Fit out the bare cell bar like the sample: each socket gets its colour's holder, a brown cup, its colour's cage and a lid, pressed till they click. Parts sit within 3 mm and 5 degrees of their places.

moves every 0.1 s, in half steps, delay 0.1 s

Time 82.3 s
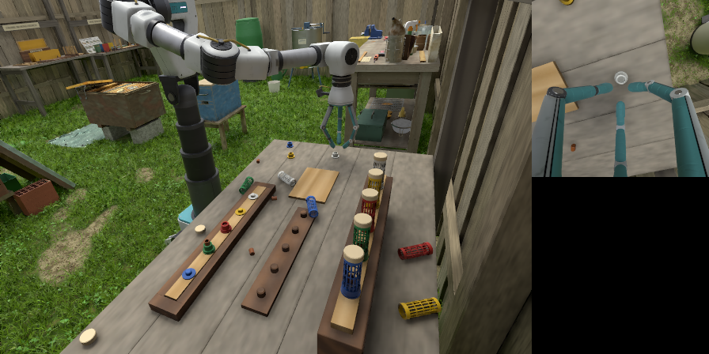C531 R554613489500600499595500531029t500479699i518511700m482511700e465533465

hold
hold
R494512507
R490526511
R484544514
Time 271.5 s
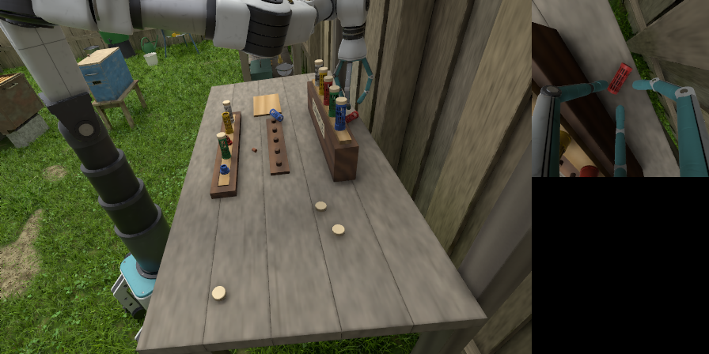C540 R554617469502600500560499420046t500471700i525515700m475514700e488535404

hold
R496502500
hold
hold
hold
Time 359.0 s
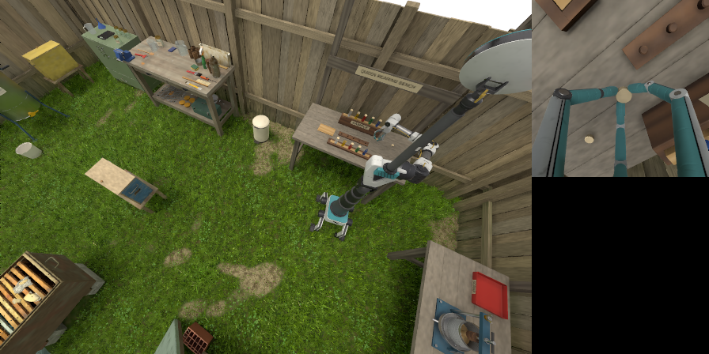C563 R779885548501600500512500599019t500490697i516511699m485509699e814802465

R334456489
R329472489e431498549
R327486488m548478472e420502553
R324494487e409504555
R324498487e403506551
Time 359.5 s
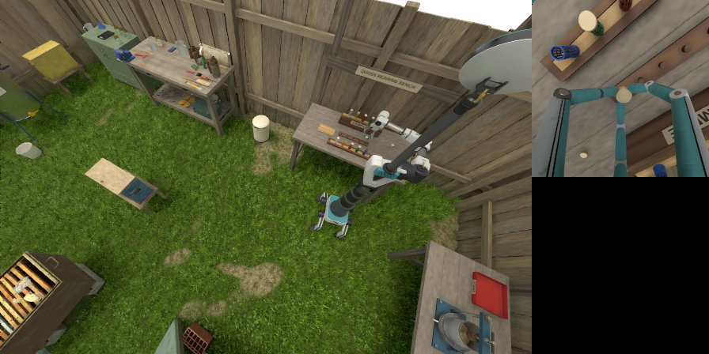C563 R747878547501600500512500599019t500490697i516510699m485510699e800802475

R325498489t500529487i453475473
R327498488
R337498489i449480472m544474474
R364498490t500524490i447493474m538464475
R399498491t500513496i476497491m507480495
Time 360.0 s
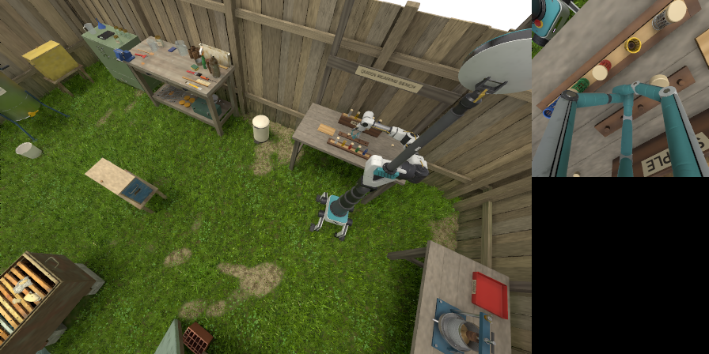C563 R714878545501600500511500599022t500513687i493485685m523503682e779804484

R442498493t500478512i515519514m471501517
Rt500483512i511517514m475499516
Rt500486508i506515508m480497511
Rt500507497i480502494m504486496
Rt500506498i483504496m500489498
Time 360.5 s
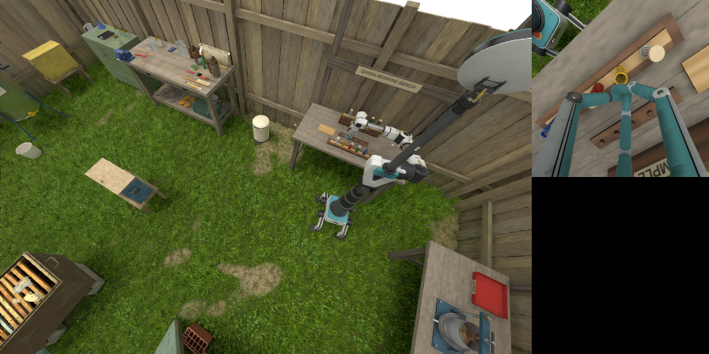C563 R704878545500600500512500599009t500505696i502488696m515503693e774804485

Rt500501500i489507499m494492501
Rt500495503i497511502m486496505
Rt500492504i502514504m482499507
Rm482499506
hold
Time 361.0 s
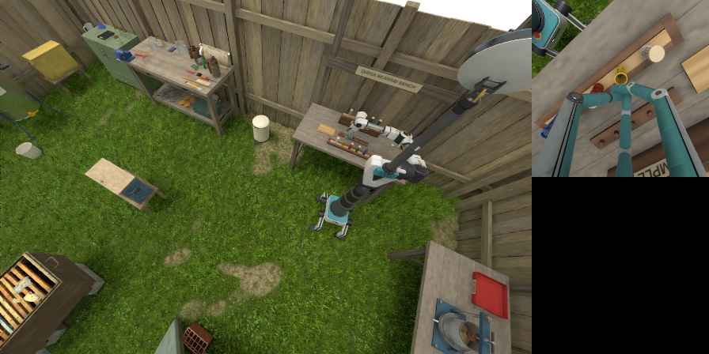C563 R704878545500600500511500599009t500505697i502488697m515503694e774804485

hold
hold
hold
hold
hold
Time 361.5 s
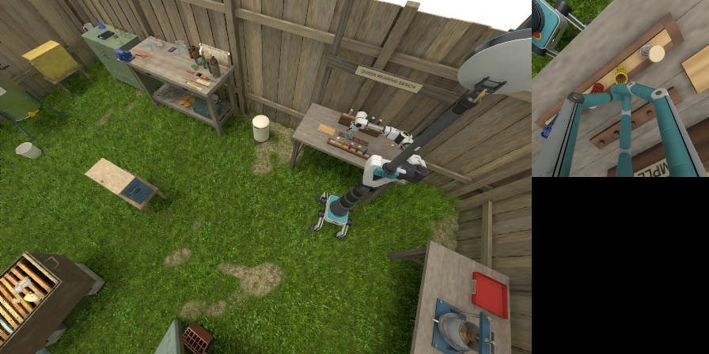C563 R704878545500600500511500599009t500505697i502488697m515503694e774804485

hold
hold
hold
hold
hold
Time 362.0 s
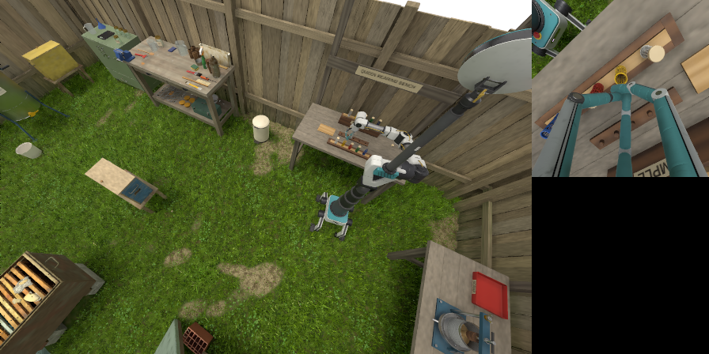C563 R704878545500600500511500599009t500505697i502488697m515503694e774804485

hold
hold
hold
hold
hold
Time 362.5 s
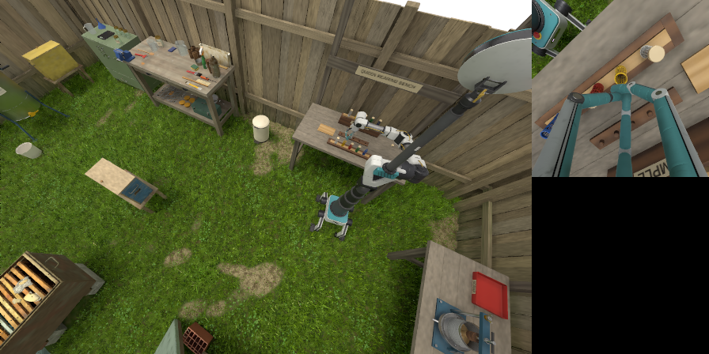C563 R704878545500600500511500599009t500505697i502488697m515503694e774804485

hold
hold
hold
hold
hold
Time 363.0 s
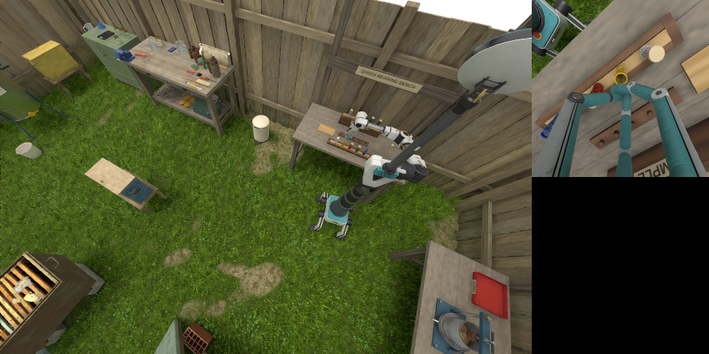C563 R704878545500600500511500599009t500505697i502488697m515503694e774804485

hold
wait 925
R513498499t500491503i503512503m482500506
R534498500t500483503i509516503m476504506
R573498501t500474503i517520503m468508506
R609498499t500472503i519522503m465510506
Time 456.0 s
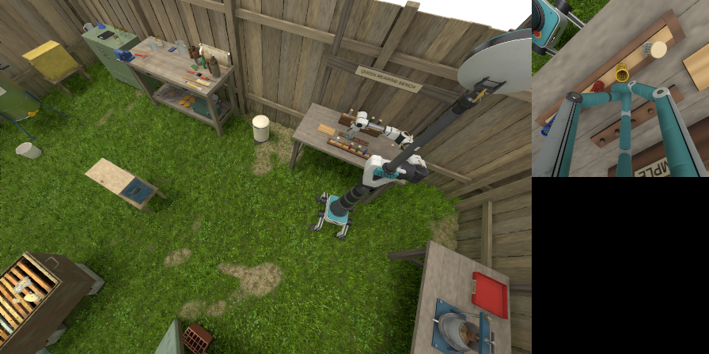C563 R708878545500600500511500599005t500491699i512498699m498506698e778804484

R640498501i510514500m480506501
R655498499i504506500e609490458
R662498500
R665498501
R665498501
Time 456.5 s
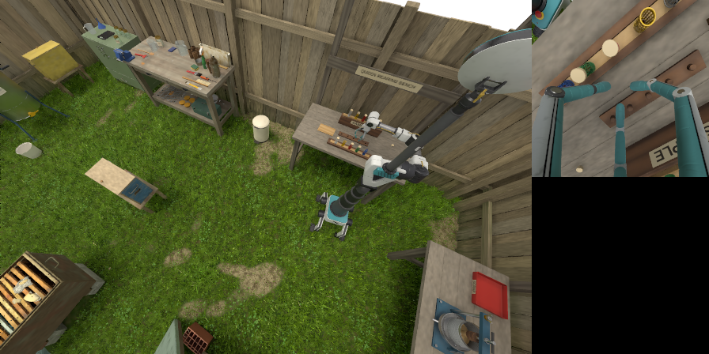C563 R738878545500600500511500599037t500476700i521512700m478512699e799803476

R665498501
R665498501
R665500501e573488446
R663508502e565490448
R660518501e557494450
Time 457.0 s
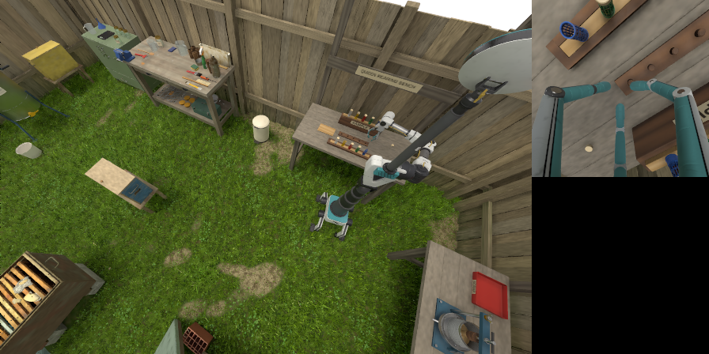C563 R770879545500600500511500599037t500476700i521512700m478512699e815802465

R659530502e549500452
R658540500
R658546500
R658550500
R658550500
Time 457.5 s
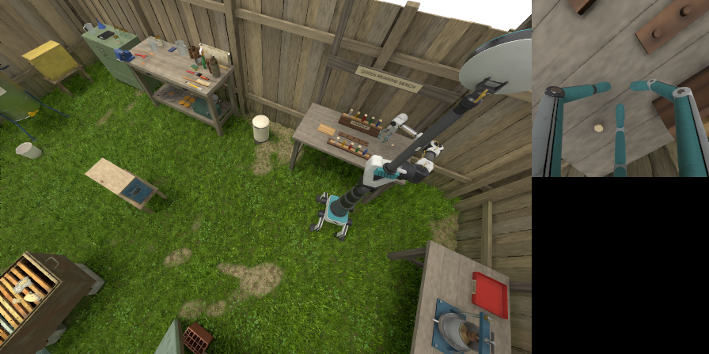C563 R801887546500600500511500599037t500476700i521512700m478512699e823803457

R656550501
R652550498
R643546499e490512508
R615536498
R584526499
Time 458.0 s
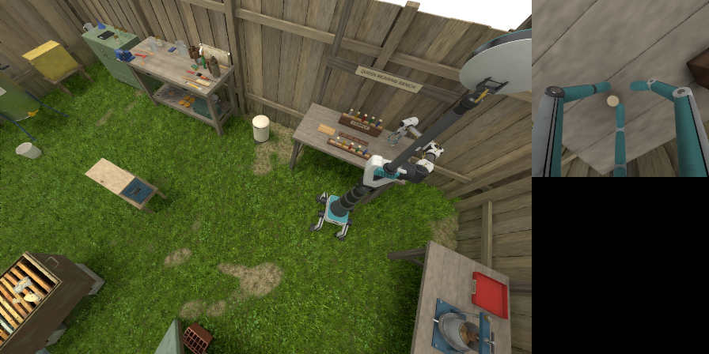C563 R830896546499600500511500599037t500476700i521512700m478512699e823806455

R547514499
hold
hold
hold
hold
R496510497
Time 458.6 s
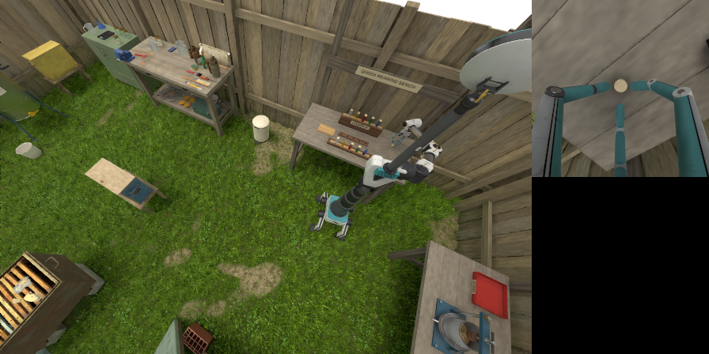C563 R837899546500600500511500599037t500476700i521512700m478512699e822806456

R496524497
R496542497
R497548499
R497542499
R499530498t500504500i497499500m502499501
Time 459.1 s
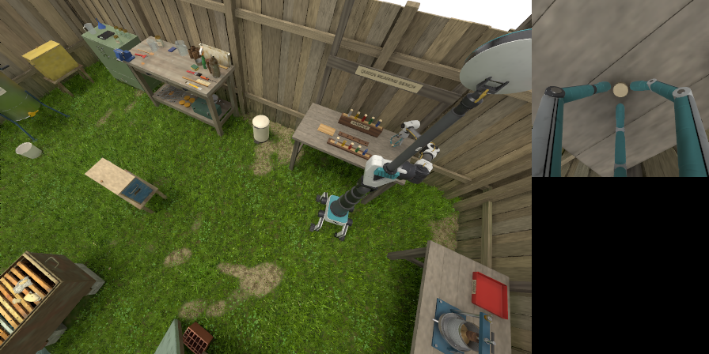C563 R837906546500600500511500599037t500476700i521512700m478512699e819810458

R496516497t500506500i496498500m504498501
Rt500506500i496497500m504498500
Rt500506500i496497500m505497500
R498498496t500506500i496497500m505497500
Rt500502500i499500500m501499500
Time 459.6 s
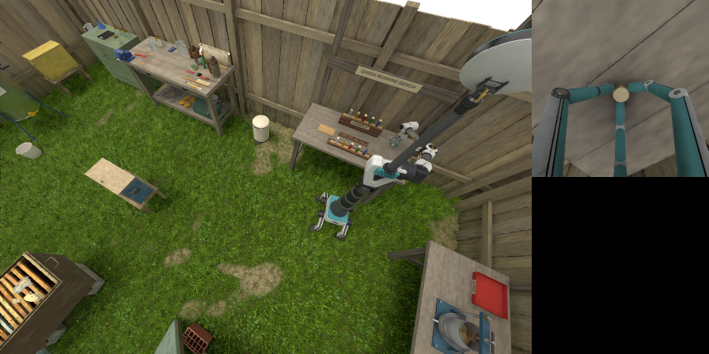C563 R837908546500600500511500599024t500484700i517509700m483510700e818811458

Rt500505498i494497498m506496498
Rt500509496i488493495m512493495
Rt500510496i487492495m513492495
R496490497m513493495
R491482496
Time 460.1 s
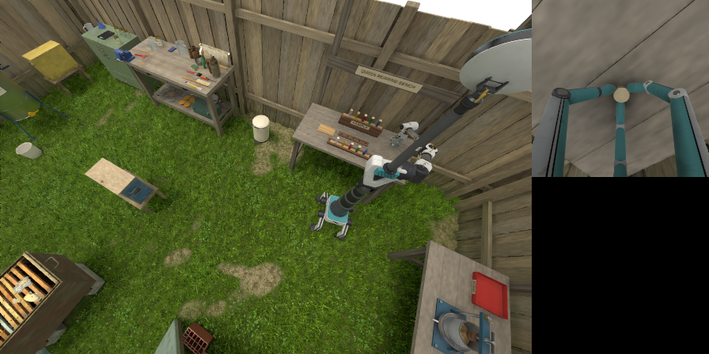C563 R837908546500600500511500599022t500485699i516509699m484509700e818811458

R469468490
R441458480i487494496e535480472
R404450466
R375446455
R354446446
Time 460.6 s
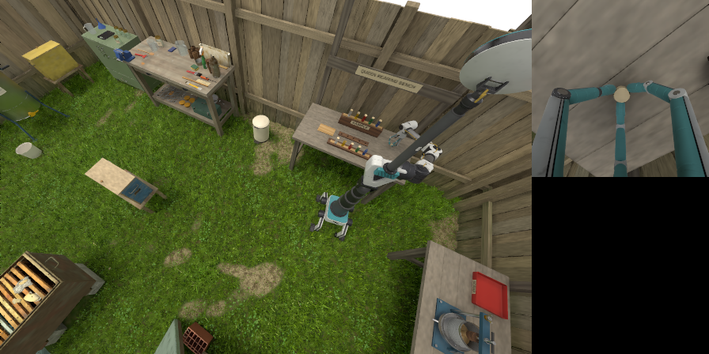C563 R825901542501600500511500599022t500485699i516509699m484510699e825808452

R345446442
R342446441
R340446442e510488490
R340446442
R340446442
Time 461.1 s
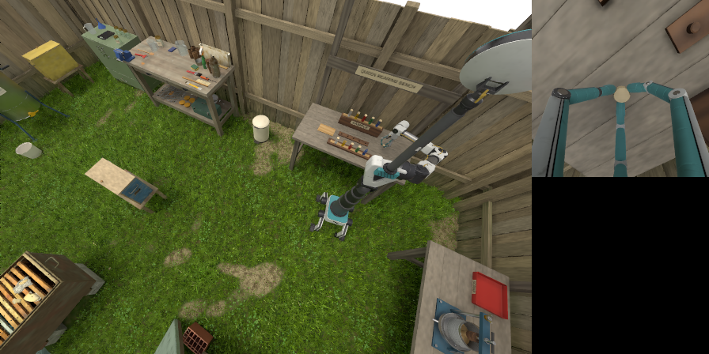C563 R795891532501600501512499599022t500485699i516509699m484510699e829806447

R338446443
R341446444
R344448444e475494534
R352452447
R379460455t500508498
